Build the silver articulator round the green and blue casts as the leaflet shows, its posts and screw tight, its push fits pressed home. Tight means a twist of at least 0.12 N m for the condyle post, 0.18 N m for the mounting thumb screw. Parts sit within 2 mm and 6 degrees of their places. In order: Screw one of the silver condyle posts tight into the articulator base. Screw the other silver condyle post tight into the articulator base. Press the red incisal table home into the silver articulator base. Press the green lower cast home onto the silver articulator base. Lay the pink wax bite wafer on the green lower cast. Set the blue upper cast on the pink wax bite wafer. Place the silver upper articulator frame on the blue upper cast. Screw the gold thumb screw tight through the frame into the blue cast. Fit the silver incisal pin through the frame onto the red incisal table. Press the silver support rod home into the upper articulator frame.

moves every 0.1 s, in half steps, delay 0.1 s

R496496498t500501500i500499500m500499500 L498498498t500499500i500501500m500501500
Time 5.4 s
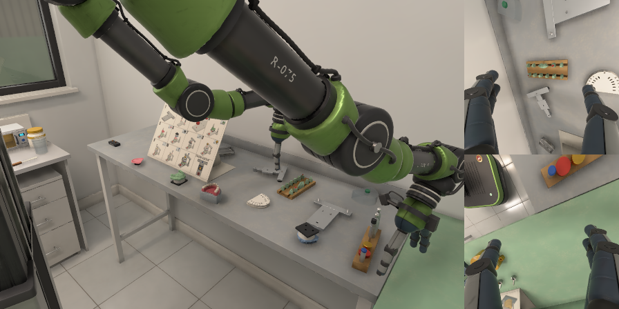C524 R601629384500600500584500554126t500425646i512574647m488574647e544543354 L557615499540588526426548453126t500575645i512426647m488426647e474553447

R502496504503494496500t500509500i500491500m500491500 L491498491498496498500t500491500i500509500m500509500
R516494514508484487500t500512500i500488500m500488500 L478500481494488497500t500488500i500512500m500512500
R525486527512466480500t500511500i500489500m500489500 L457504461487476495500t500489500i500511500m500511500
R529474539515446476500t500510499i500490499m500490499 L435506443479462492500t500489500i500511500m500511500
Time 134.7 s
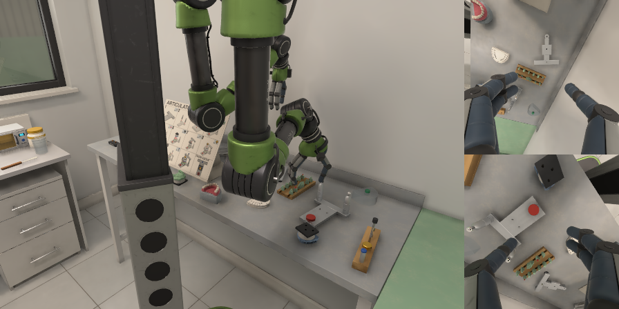C524 R563624471495600500402495482078t500452645i512547647m488547647e511578391 L544580545500600501541499591074t500546646i512455647m488455647e477577495

B463536569
B461537574
B459538578
B458539579
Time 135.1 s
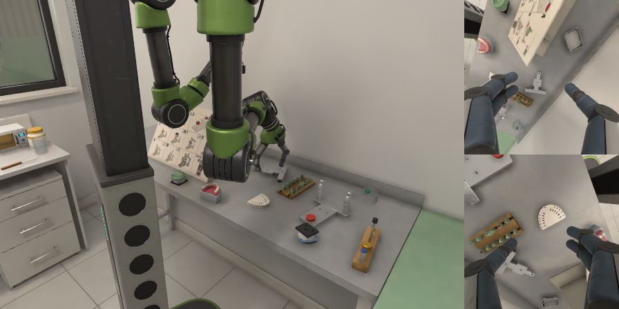C524 R532624498496600498407495463078t500452645i512547647m488547647e498578408 L499580566500600500522500598074t500546646i512455647m488455647e444577503

B458540578
B459539577
B461537573
B464534568
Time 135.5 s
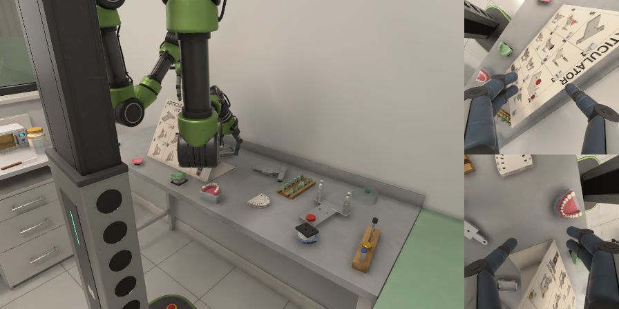C524 R492624519496600497419496442078t500452645i512547647m488547647e480577424 L443580577500600500498500600074t500546646i512455647m488455647e405577503

B468531562
B472527554
B477523544
B482518534
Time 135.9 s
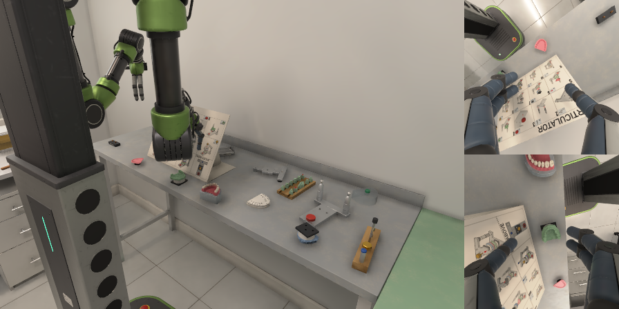C524 R457624528497600497431496428078t500452645i512547647m488547647e464577433 L398580576500600500479500598074t500546646i512455647m488455647e375577497

B488513524
B494507513
hold
hold
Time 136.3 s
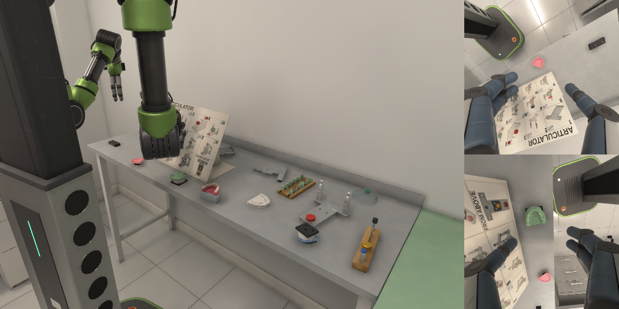C524 R442624530498600497437496422078t500452645i512547647m488547647e456577436 L380580573500600500472500596074t500546646i512455647m488455647e363577492

hold
hold
hold
hold
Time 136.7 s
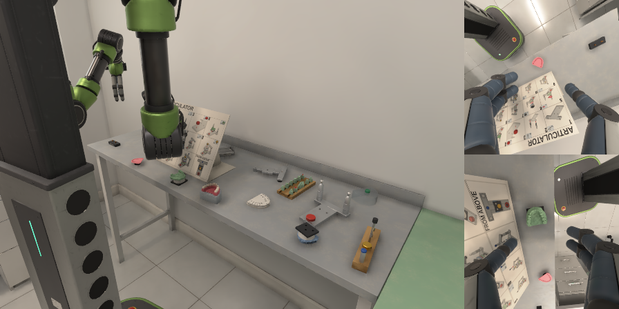C524 R443625530497600496437495423078t500452645i512547647m488547647e456577436 L381580574499600500472500596074t500546646i512455647m488455647e363577493

R502506500502496498500
R509516505502492498500
R511536505502490498500
R509554505502492500500
